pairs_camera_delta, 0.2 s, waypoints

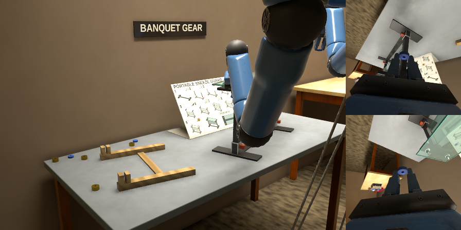R 717 -334 1521, 9 64 76, -99 0 12, 23. L 258 -62 1219, 18 71 68, -96 -4 29, 23. Base. Camera 532, -2 -97 -25

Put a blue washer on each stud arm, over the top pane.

R: position x=-30 y=+19 z=+38 rotation rx=-1.5 ry=-0.1 rz=+0.4 grip=-23 | L: position x=+16 y=-42 z=+7 rotation rx=+1.1 ry=+5.4 rz=+1.2 grip=-23 | base forward=+0 left=+0 turn_left=+0.0
